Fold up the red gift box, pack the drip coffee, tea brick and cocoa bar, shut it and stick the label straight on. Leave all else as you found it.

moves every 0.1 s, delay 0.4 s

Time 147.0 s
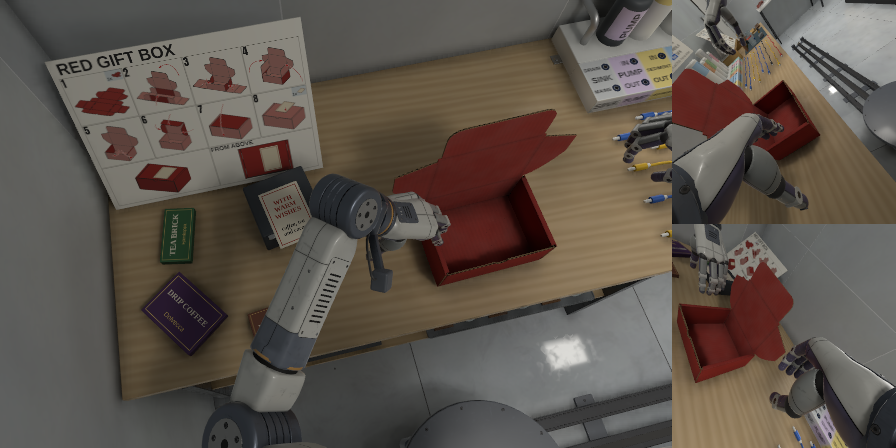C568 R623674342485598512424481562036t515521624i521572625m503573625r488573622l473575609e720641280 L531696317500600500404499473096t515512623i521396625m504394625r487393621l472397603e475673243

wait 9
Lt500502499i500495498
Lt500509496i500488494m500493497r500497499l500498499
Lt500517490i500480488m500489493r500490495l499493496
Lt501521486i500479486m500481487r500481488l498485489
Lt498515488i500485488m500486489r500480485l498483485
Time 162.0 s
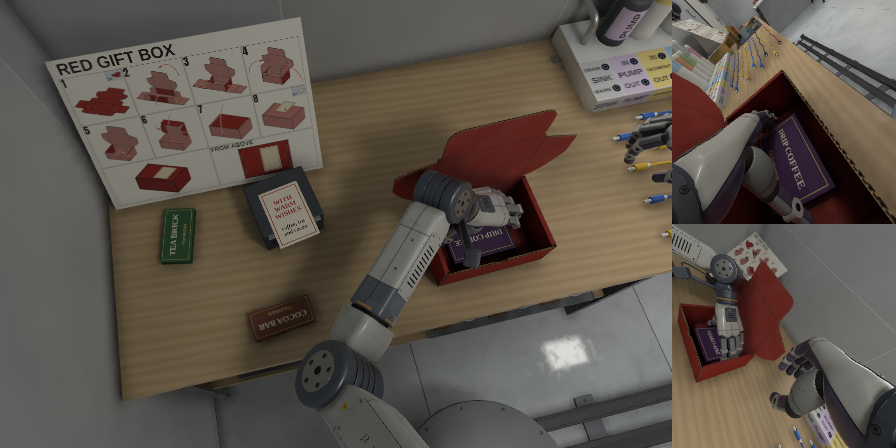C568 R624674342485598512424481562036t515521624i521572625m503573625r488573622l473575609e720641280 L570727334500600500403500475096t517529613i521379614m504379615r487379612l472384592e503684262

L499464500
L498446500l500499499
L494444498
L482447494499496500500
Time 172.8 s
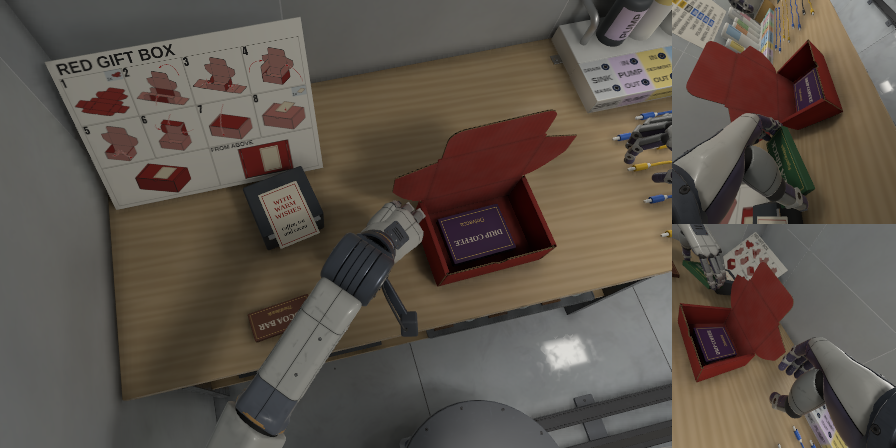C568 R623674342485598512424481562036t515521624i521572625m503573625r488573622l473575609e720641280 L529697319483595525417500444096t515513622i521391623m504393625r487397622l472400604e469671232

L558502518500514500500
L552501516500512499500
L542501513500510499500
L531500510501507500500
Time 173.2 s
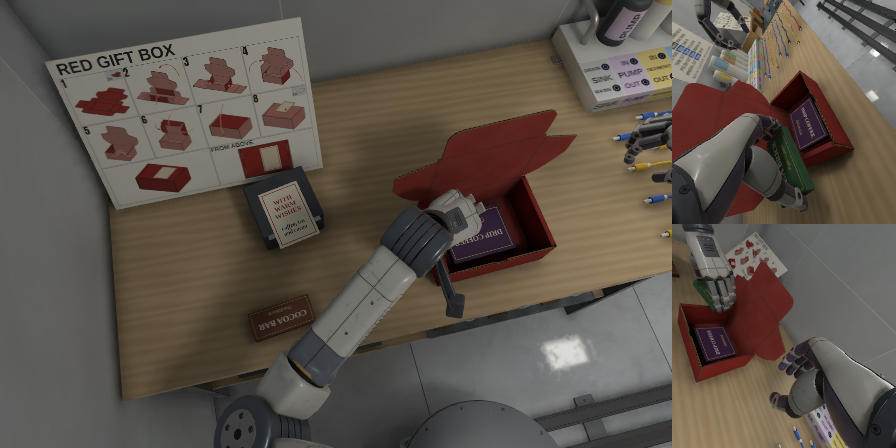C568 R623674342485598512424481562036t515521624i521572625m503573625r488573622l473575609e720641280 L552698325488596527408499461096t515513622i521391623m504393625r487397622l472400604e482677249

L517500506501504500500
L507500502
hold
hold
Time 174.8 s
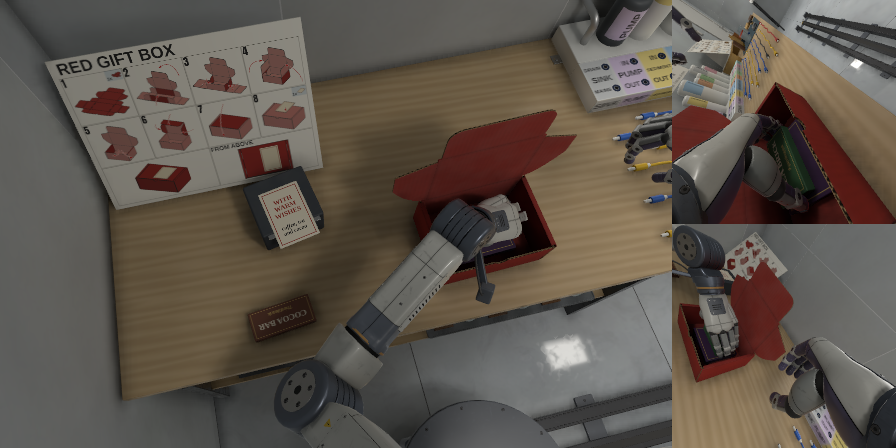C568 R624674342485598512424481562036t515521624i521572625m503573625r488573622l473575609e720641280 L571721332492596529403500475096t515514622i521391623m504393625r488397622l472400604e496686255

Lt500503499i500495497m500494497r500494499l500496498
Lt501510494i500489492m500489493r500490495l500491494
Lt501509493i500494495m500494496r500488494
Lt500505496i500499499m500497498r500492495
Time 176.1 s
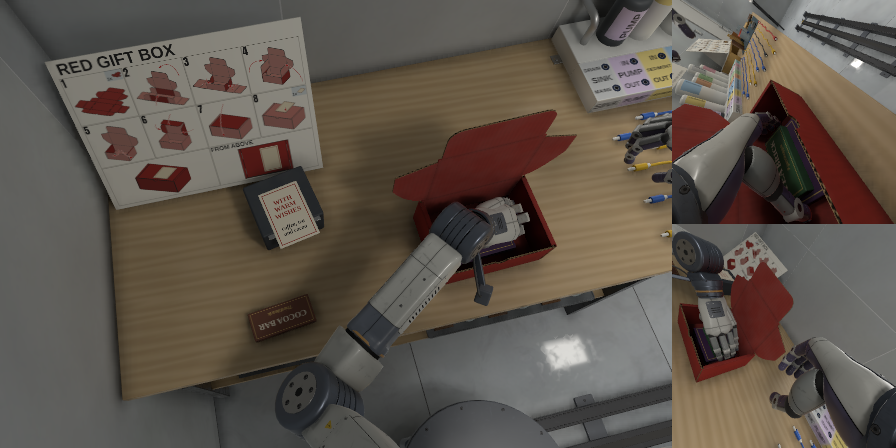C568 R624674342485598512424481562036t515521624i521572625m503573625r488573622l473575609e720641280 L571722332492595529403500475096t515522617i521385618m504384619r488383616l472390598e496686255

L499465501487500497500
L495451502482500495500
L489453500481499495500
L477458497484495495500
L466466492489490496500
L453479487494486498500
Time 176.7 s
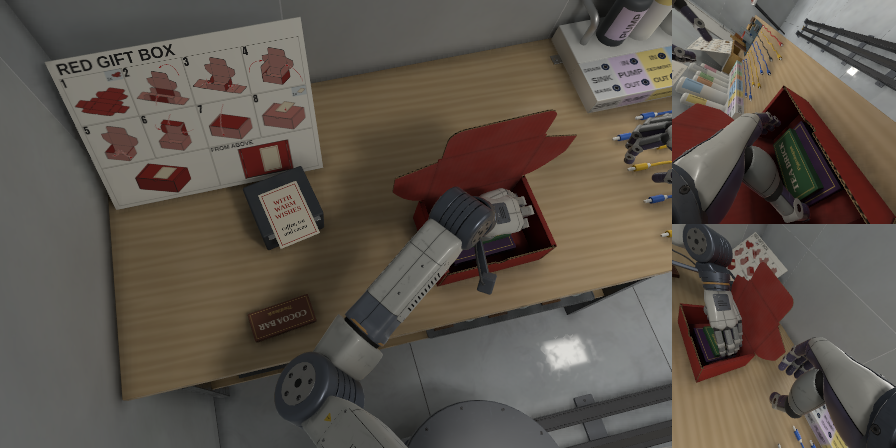C568 R624674342485598512424481562036t515521624i521572625m503573625r488573622l473575609e720641280 L570712331496599516403500475096t515522617i521385618m504384619r488383616l472390598e496681260

L445489484498484499500
L440496482499483500500
L440499482500483500500
L441499482500483500500
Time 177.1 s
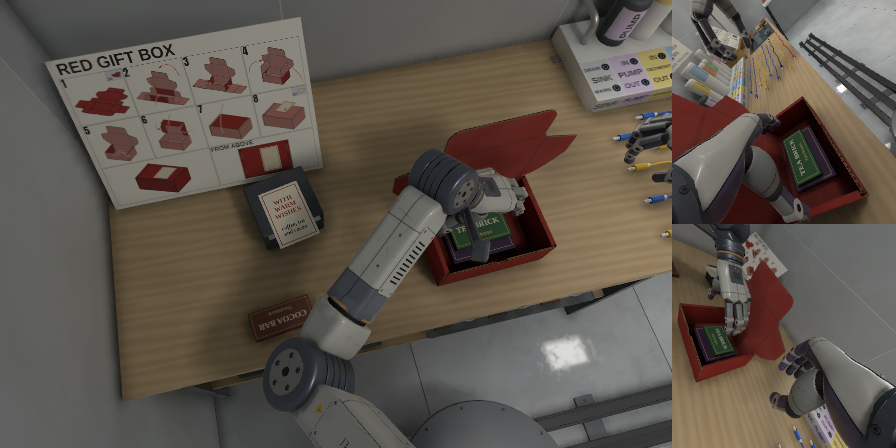C568 R624674342485598512424481562036t515521624i521572625m503573625r488573622l473575609e720641280 L559698329500600501406501465096t515522617i521385618m504384619r488383616l472390598e490675260

L443500482499483501500t500495503i500505503m500506504r500505504l500508505
L446500482499483501500t500489506i500510506m500512506r500512506l500514509
L452500482500482500500i500510506m500512505r500512505
L460500484500481500500t500490504i500511504m500512502r500513503l500509504
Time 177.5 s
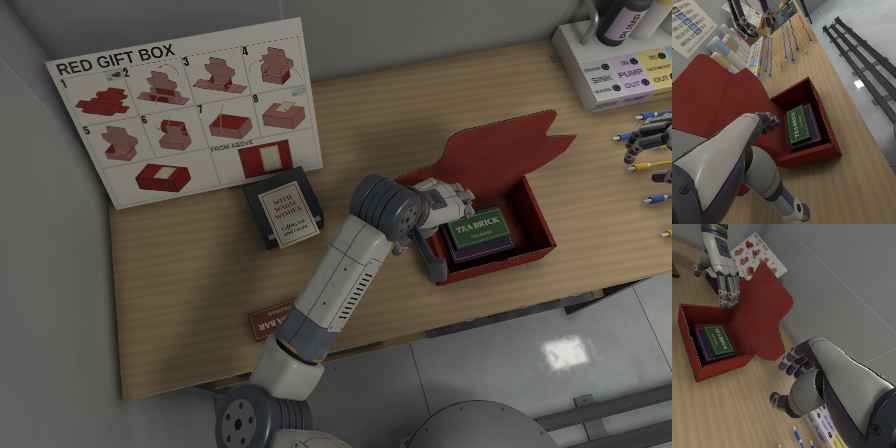C568 R623674342485598512424481562036t515521624i521572625m503573625r488573622l473575609e720641280 L537697322500600501416501445096t515522617i521385618m504384619r488383616l472390598e476673244

L467501485500480500500t500489502i500512502m500511500r500512501l500502501
L471501486500479500500t500491501m500512500r500512500l500502501
L471502485500478500500i500506500m500506500r500504500l500501501
L472501485500479500500t500495500i500505500m500505500r500504500
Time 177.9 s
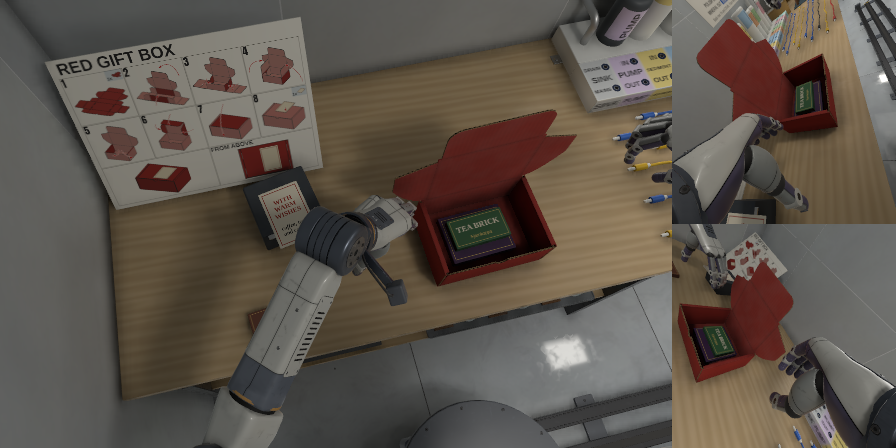C568 R623674342485598512424481562036t515521624i521572625m503573625r488573622l473575609e720641280 L518697316500600501431501427096t515511623i521395624m504397625r488396621l472404607e467668228

L472502485499479500500t500498500i500501500m500501500
L472501485500479500500t500493501i500503501m500503501
L472502485500479500500t500497500i500502500m500501500
L472501484500479501500t500494500i500504500m500502500
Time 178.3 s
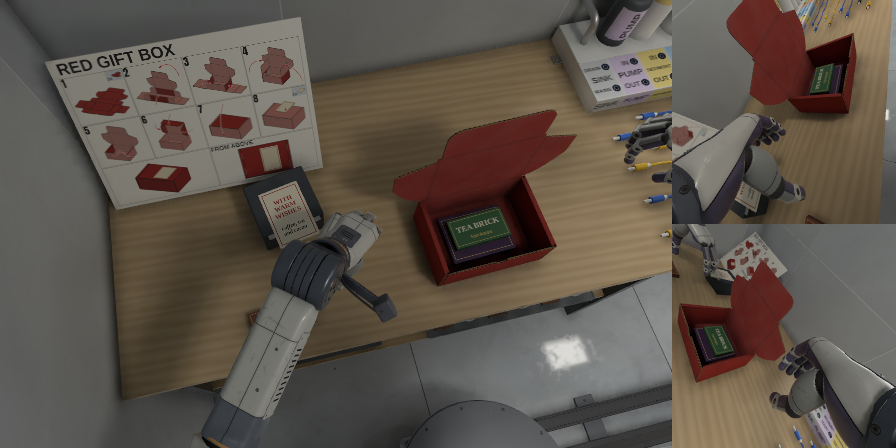C568 R624674342485598512424481562036t515521624i521572625m503573625r488573622l473575609e720641280 L508698311500600501454501411080t515502624i521406625m504407625r488406622l473407608e462662216

L472502484500479500500t501491500i500506500m500503500
L472501484500479500500t500501500i500499500m500499500
L473502484500479500500i500498500
L474503485499479500500
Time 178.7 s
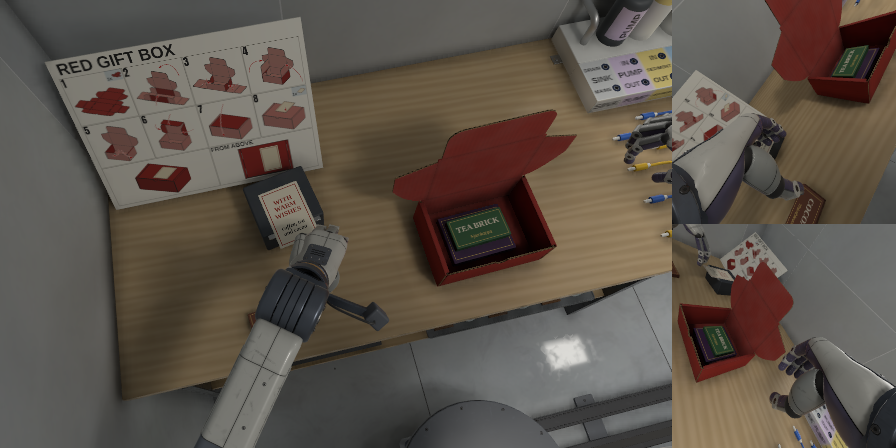C568 R624674342485598512424481562036t515521624i521572625m503573625r488573622l473575609e720641280 L498698306500600501476501403073t515497625i521409626m504409625r488408622l473408608e459656208

L476507487499479500500
L477515487500482500500
L478524488500486500500
L482535490500492500500
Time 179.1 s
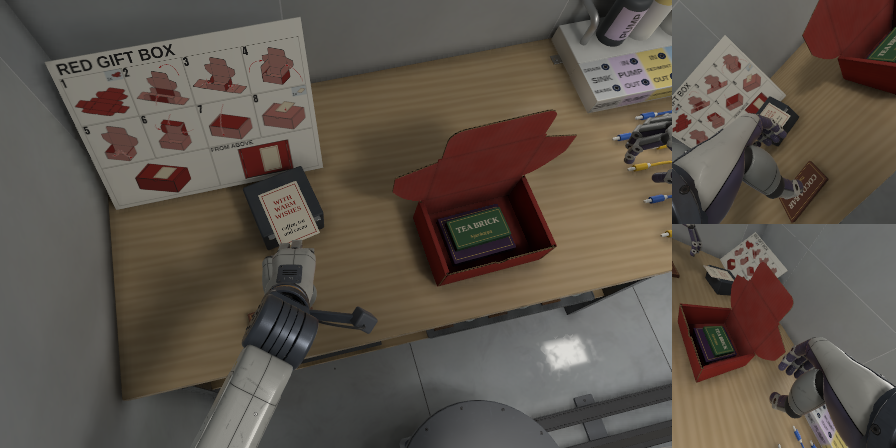C568 R624674342485598512424481562036t515521624i521572625m503573625r488573622l473575609e720641280 L487699299500600501506500400073t515497625i521409626m504409625r488408622l473408608e456642198

L488541494
L494539497
L497531498
L499517499500500501500
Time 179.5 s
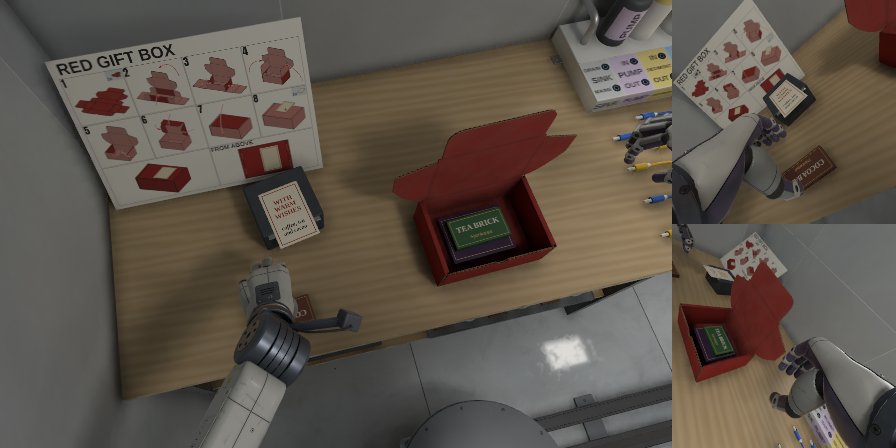C568 R624674342485598512424481562036t515521624i521572625m503573625r488573622l473575609e720641280 L479707295500600500526500403073t515497625i521409626m504408625r488408622l473408608e456636196

hold
L500501500
hold
hold
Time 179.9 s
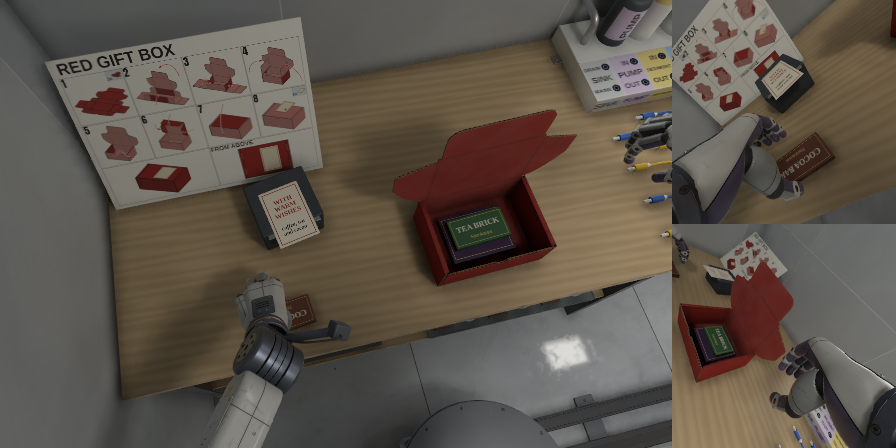C568 R623674342485598512424481562036t515521624i521572625m503573625r488573622l473575609e720641280 L477719294500600500526500403073t515497625i521409626m504408625r488408622l473408608e457645195

L502505500500495500500
L504511499500491500500
L504517499
L502520500t500496500i500504500m500505500r500504500l499504501
L500516500500499500500
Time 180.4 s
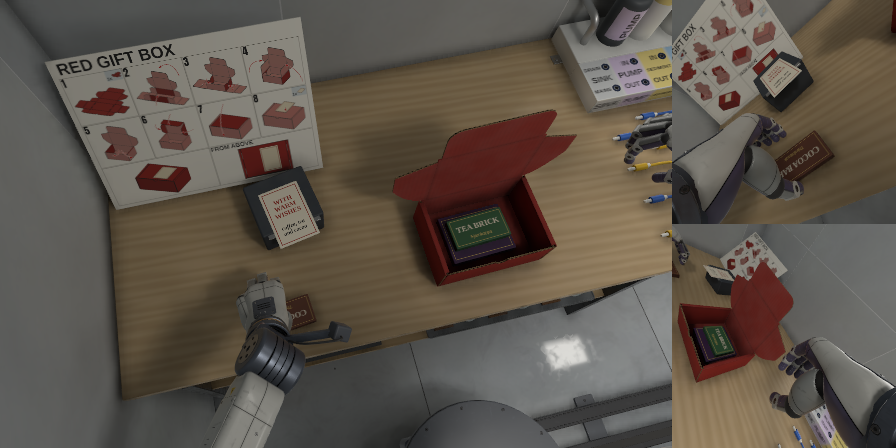C568 R624674342485598512424481562036t515521624i521572625m503573625r488573622l473575609e720641280 L477719294500600500527500404074t515497625i521409626m504408625r488408622l473408608e458646195

L500510500i500504500m500505500r500504500
Lt501500500i500501500m499500500r500503500
Lt500495500i500503500m500501500
L500500500t500498500i500502500m500501500
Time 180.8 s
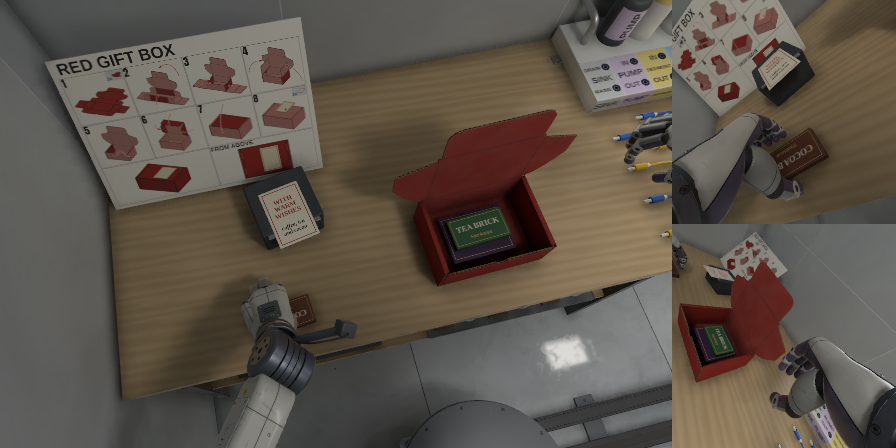C568 R624674342485598512424481562036t515521624i521572625m503573625r488573622l473575609e720641280 L478726294500600500534500406068t515495625i521412625m504412625r488411622l473413610e460655195

Lt500496500i500502500m500502500r500505500l499501499
Lt500497500i500504500m500505500l499498499
Lt500489500i500512500m500512500r500512500l499505499
Lt500489500m500512500r500510500
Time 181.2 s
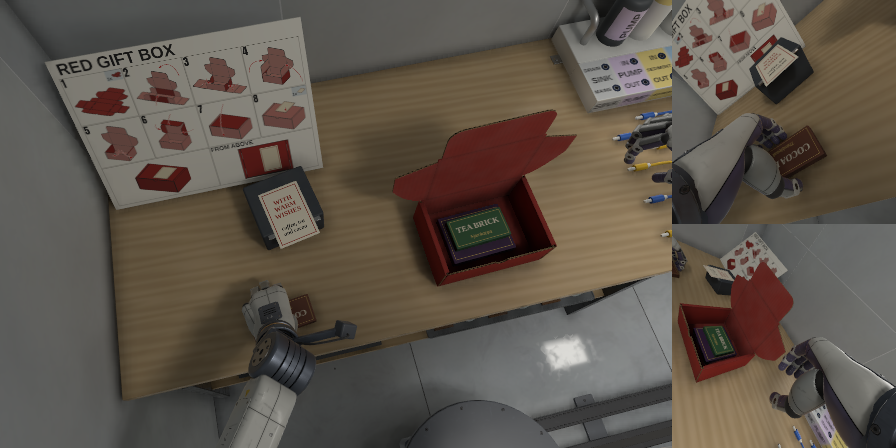C568 R624674342485598512424481562036t515521624i521572625m503573625r488573622l473575609e720641280 L478727294500600500534500406062t515491625i521414625m504414625r488414622l473416610e461655194

Lt500499500i500501500m500501500r500504500
Lt500492499i500501500m500499500r500501499l500502499
Lt500485497i500504499m500500499r500502499
Lt501482497i500508499m500503499
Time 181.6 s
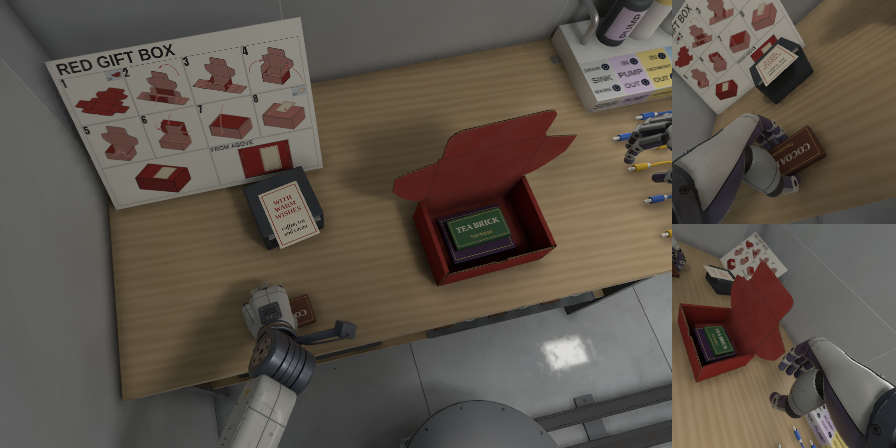C568 R624674342485598512424481562036t515521624i521572625m503573625r488573622l473575609e720641280 L478727294500600500534500406049t515486625i521423626m504423625r488423622l473421611e461655194

Lt500485498
Lt500483497i500511498m500507499l500503500
hold
hold
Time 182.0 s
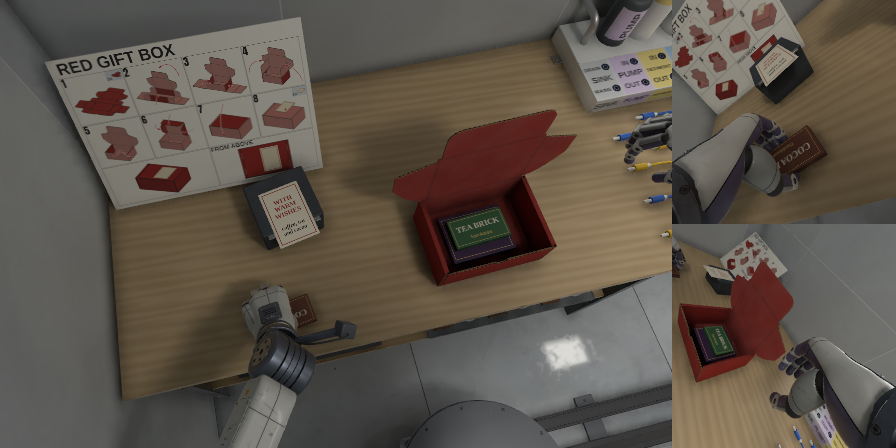C568 R624674342485598512424481562036t515521624i521572625m503573625r488573622l473575609e720641280 L478727294500600500534500406048t516484624i521421626m504421625r488422622l473423610e461655194

L500482500m500505499
L500463500
L501445501
L505442502500501500500
L511448506500504500500
L517459509500509500500
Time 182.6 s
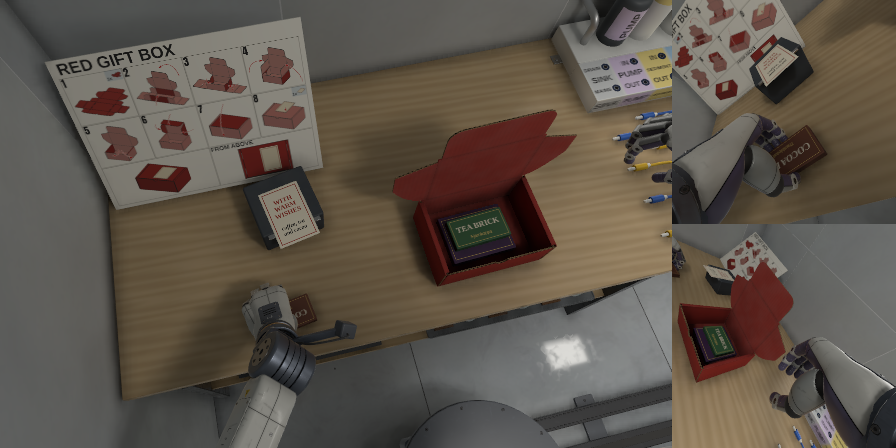C568 R623674342485598512424481562036t515521624i521572625m503573625r488573622l473575609e720641280 L478724294500600500534500406047t516484624i521422625m504422625r488423622l473426610e459651195

L519473511500514500500
L520483512500519500500
L521492513499521500500
L523495514500522500500
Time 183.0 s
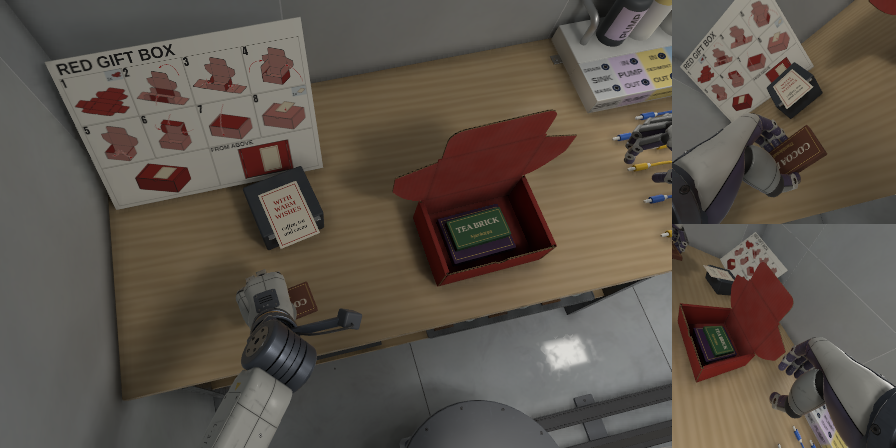C568 R624674342485598512424481562036t515521624i521572625m503573625r488573622l473575609e720641280 L480705295500600501533501406047t516484624i521422625m504422625r488423622l473426610e456639196

L526498515500521499500
L527499516500522499500
L528500516500522500500
L527500516500521500500
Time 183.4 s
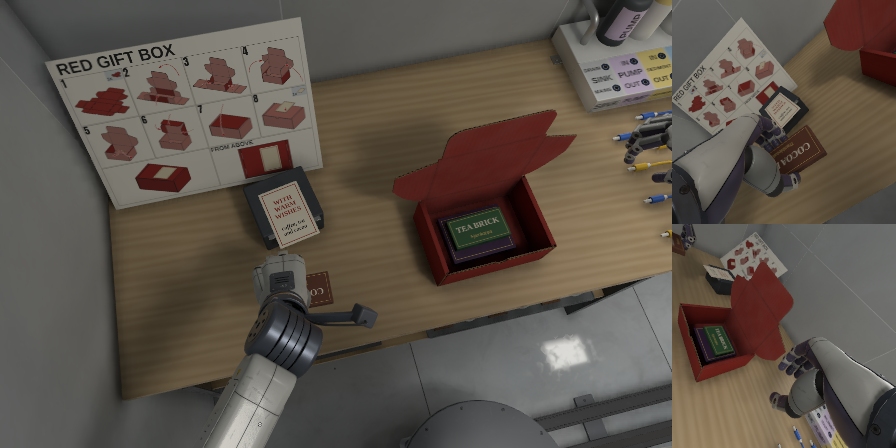C568 R624674342485598512424481562036t515521624i521572625m503573625r488573622l473575609e720641280 L488698299499600500508500400047t516484624i521422625m504422625r488423622l473426610e457646200

L528499516500521500500
L528499516500521500500
L528499516501522500500
L528500515501521500500t499482497i499510499
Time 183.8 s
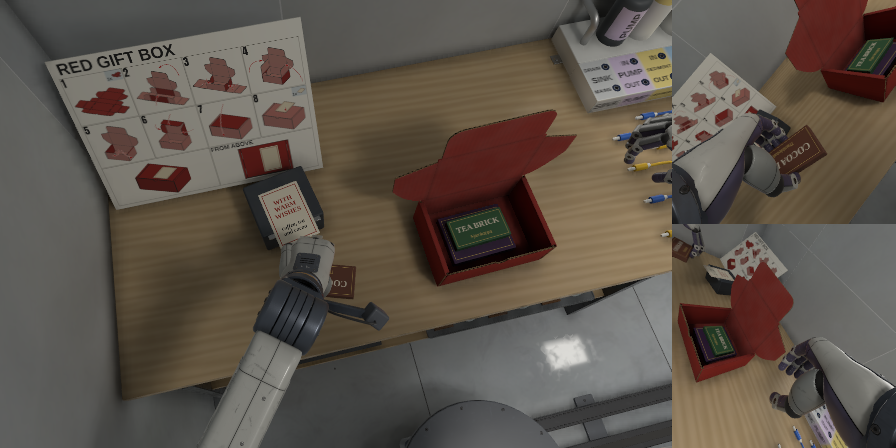C568 R624674342485598512424481562036t515521624i521572625m503573625r488573622l473575609e720641280 L497697304500600500484500401047t516484624i521422625m504422625r488423622l473426610e459654205

L528500515500521500500
L529500515500521500500
L531500515500522500500
L534500516500521500500
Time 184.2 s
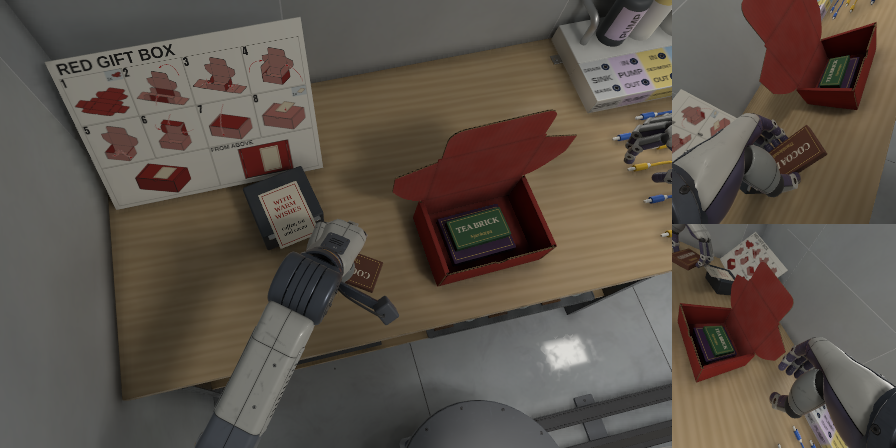C568 R624674342485598512424481562036t515521624i521572625m503573625r488573622l473575609e720641280 L507697310500600500457500410047t516484624i521422625m504422625r488423622l473426610e462662216

L542500518500520500500
L551501520500518499500
L558502521500518499500
L560503520500517500500
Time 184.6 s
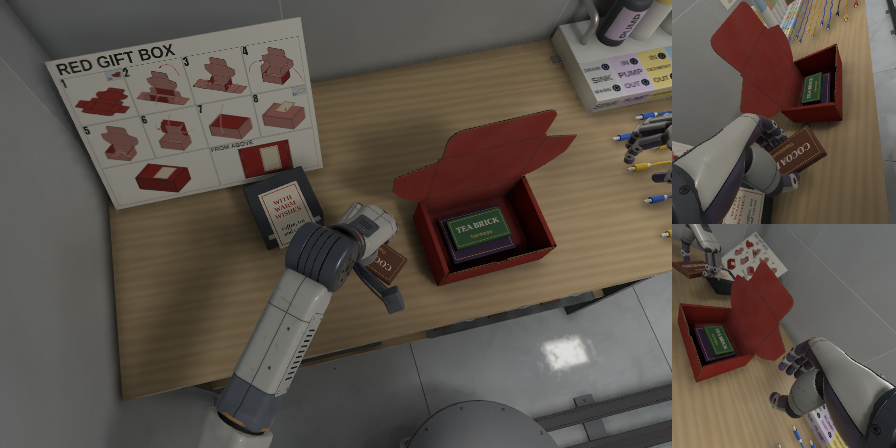C568 R623674342485598512424481562036t515521624i521572625m503573625r488573622l473575609e720641280 L520697316500600500431500427047t515484624i521422625m504422625r488423622l473426610e468669231

L560503519500517500500
L559503519500517500500
L554502518501516500500
L549502516501514500500
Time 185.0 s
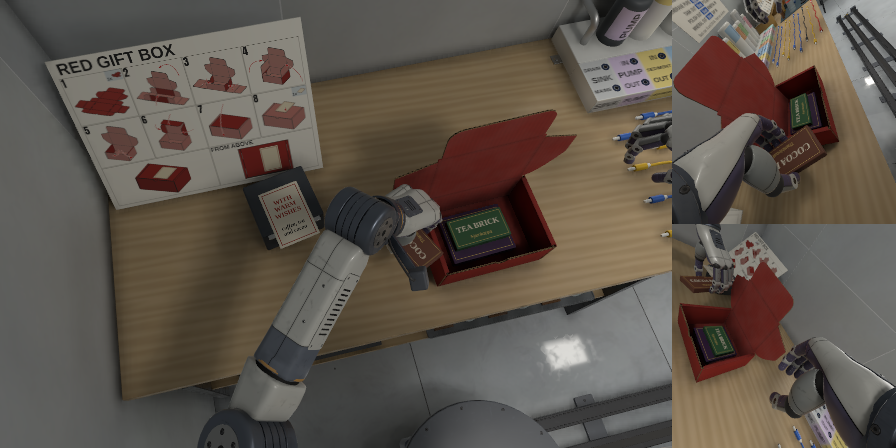C568 R624674342485598512424481562036t515521624i521572625m503573625r488573622l473575609e720641280 L539698324500600500416500446047t515484624i521422625m504422625r488423622l473426610e479674248

L540501512501511500500
L529501509500508500500
L516500505500505500500
L507500502
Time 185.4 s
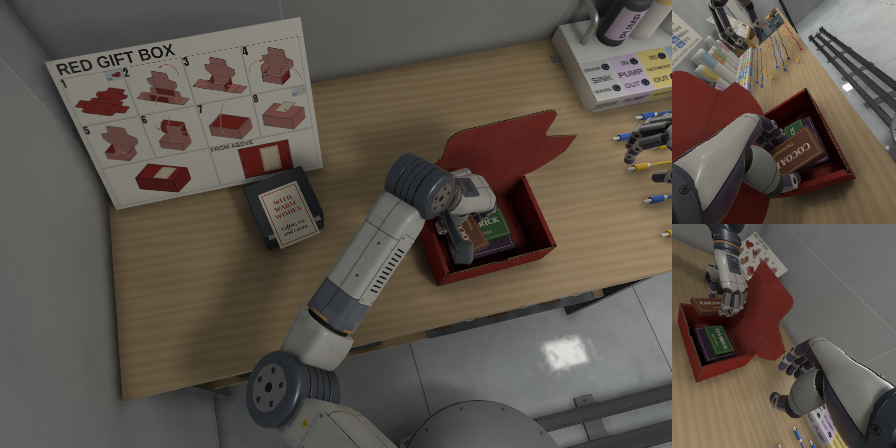C568 R624674342485598512424481562036t515521624i521572625m503573625r488573622l473575609e720641280 L558699330500600500407500463047t515484624i521422625m504422625r488423622l473426610e489675260

hold
hold
hold
L499513502
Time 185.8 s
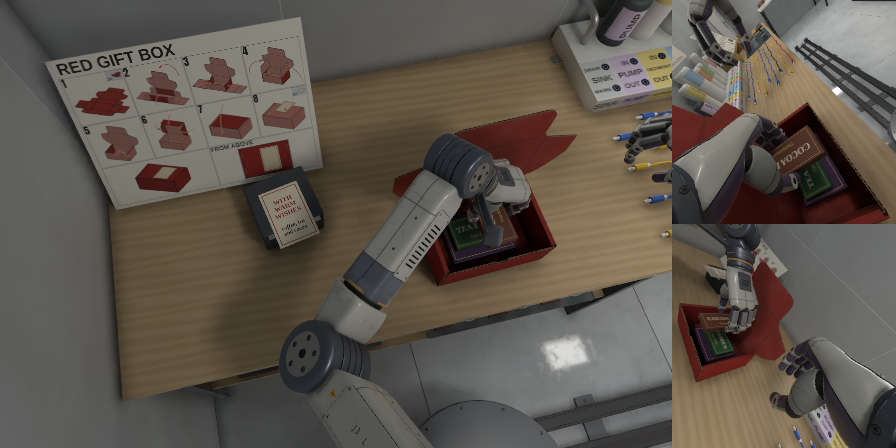C568 R624674342485598512424481562036t515521624i521572625m503573625r488573622l473575609e720641280 L570700333500600500403500475047t515484624i521422625m504422625r488423622l473426610e499675269

L499527503
L499537502
L500535502
L500528501
L500521501
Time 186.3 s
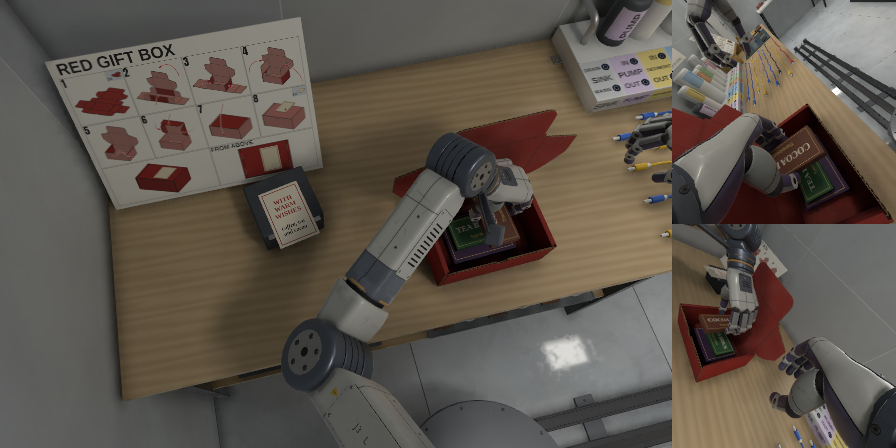C568 R624674342485598512424481562036t515521624i521572625m503573625r488573622l473575609e720641280 L570702334500600500403500475047t515484624i521422625m504422625r488423622l473426610e499676268

L500513500
L500508500t499487498i500507499m501504499r500502500
Lt500495500i500503500m500501500r500501500
Lt500501500i500499500m500499500r500499500l500499500
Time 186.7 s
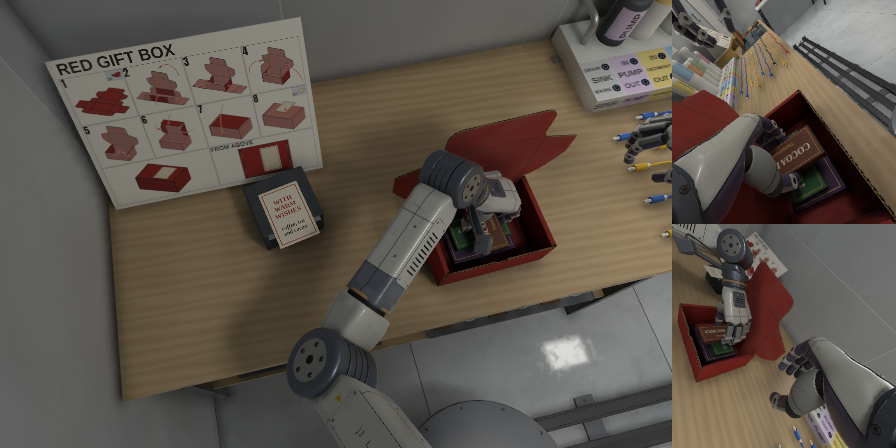C568 R624674342485598512424481562036t515521624i521572625m503573625r488573622l473575609e720641280 L570713334500600500403500475047t515484624i521422625m504422625r488423622l473426610e501680265

L500500500t500503500i500497500m500497500r500497500l500496500
Lt500504500i500495500m500495500r500494500l500494500
Lt500509500i500491500m500491500r500491500l500487500
Lt500507500i500493500m500493500
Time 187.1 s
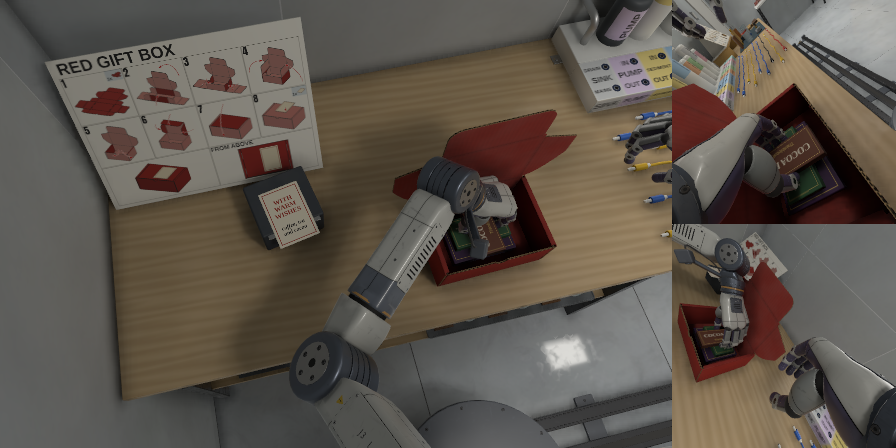C568 R624674342485598512424481562036t515521624i521572625m503573625r488573622l473575609e720641280 L570717334500600500403500475048t515485624i521422625m504422625r487422622l473426610e501681265

Lt500504500i500496500m500496500l500493499
hold
Lt500499500l500499500
Ll499496499
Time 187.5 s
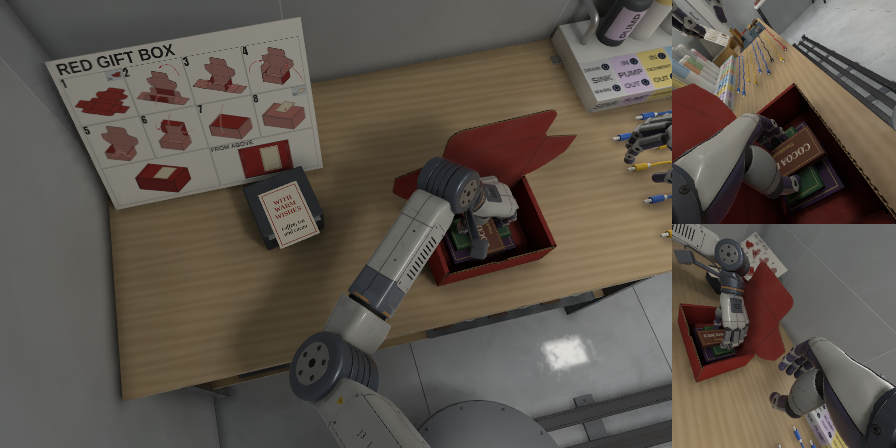C568 R624674342485598512424481562036t515521624i521572625m503573625r488573622l473575609e720641280 L570717334500600500403500475062t515492625i521415626m504415625r487415622l472415610e501681265

Ll499496499
hold
hold
L500483500
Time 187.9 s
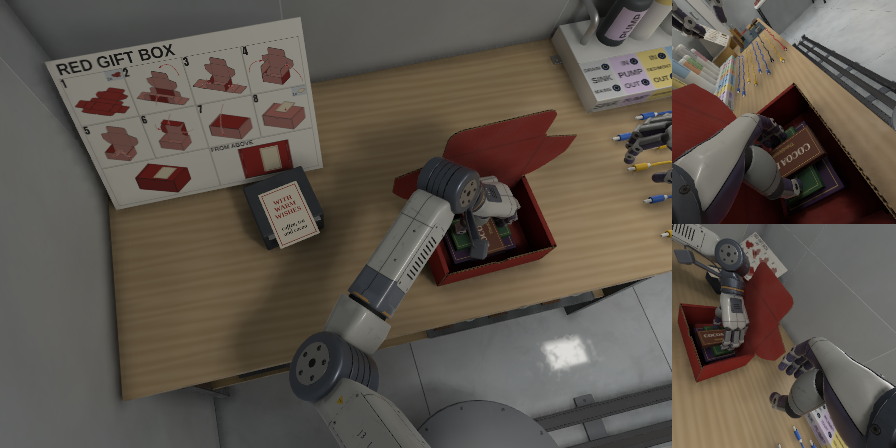C568 R624674342485598512424481562036t515521624i521572625m503573625r488573622l473575609e720641280 L570717334500600500403500475066t515494624i521413626m504413625r487413622l473413610e501681265

L499466499t500494500i500505500m500506500r500506500l500504500
L492452497500499500500t500488500i500511500m500512500r500512500l500511500
L485454493498497499500i500511500m500512500r500512500l500511500
L476462490497491498500t500489500i500511500m500510500r500510500l500511500
